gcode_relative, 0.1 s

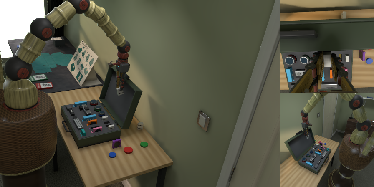R 668 45 311, 0 1 -100, -11 -99 -1, 17. Base. Camera -272 -1371 1209, 54 69 -48, 82 -57 10

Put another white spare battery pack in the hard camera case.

G91 G1 X-6.5 Y-0.8 Z-3.7 A0.0 B0.0 C0.0 S9.5
